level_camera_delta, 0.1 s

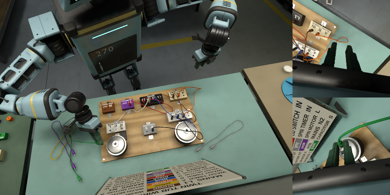R -248 750 190, 31 77 -56, -81 53 28, 12. L 236 681 549, -7 99 13, 89 1 45, 23. Base. Camera 916, -4 88 48, 100 5 0

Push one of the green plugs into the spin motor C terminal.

R525503547488480528488 L500500500 B500500500
